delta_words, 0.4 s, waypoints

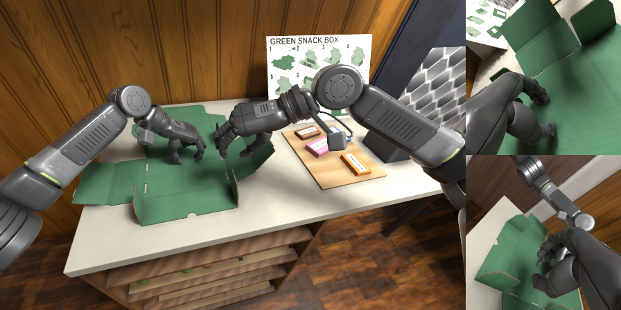R 17 301 325, -31 94 16, -94 -29 -17, 28, tips 16 27 123, 23 70 125, 6 71 124, -10 40 64, -21 39 58. L -113 427 425, 0 100 1, -93 0 -37, 34, tips 15 -22 124, 24 -71 125, 6 -72 125, -10 -40 66, -22 -39 60. Base. Head -14 34. Camera 444, 3 69 72, 100 -4 0

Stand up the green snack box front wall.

R right 14 down 24 near 53 tipaway 14 ccw 3 tipright 9 close 3t499499501i500498501m500498501r500500502l500500502 L left 1 down 18 near 2 tipnear 1 tipleft 1 open 10t500502501i502484501m500499501r500500500l501500500
